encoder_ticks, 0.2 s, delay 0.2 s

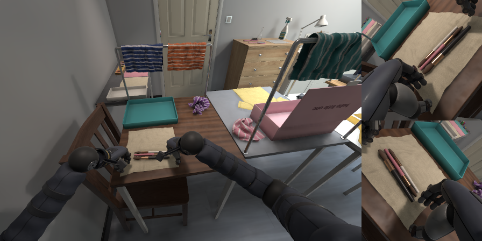R joints 38 23 -49 113 23 -87 38, 514 -44 835, 2 0 -100, 94 33 2, 46, tips 15 16 125, 21 76 125, 4 78 125, -12 77 122, -28 79 109. L joints 24 36 -29 117 33 -80 21, 512 172 822, 2 -1 -100, -94 35 -2, 28, tips 15 -26 124, 21 -68 125, 4 -68 125, -13 -69 121, -28 -71 110. Torso joints 637. Base. Head -9 40. Camera 134 -13 1359, 76 -12 -64, -16 -99 0
2486,2307,1486,3335,2314,1057,2479,46,15,16,125,21,76,125,4,78,125,-12,77,122,-28,79,109,2324,2455,1714,3383,2428,1141,2288,28,15,-26,124,21,-68,125,4,-68,125,-13,-69,121,-28,-71,110,637,0,0,2048,1945,2498

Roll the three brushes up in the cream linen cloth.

2467,2308,1477,3323,2293,1090,2480,31,15,24,125,21,68,125,4,69,125,-12,69,122,-28,71,109,2317,2456,1714,3382,2421,1153,2287,28,15,-26,124,21,-69,125,4,-68,125,-13,-69,121,-28,-70,110,637,0,0,2048,1945,2498
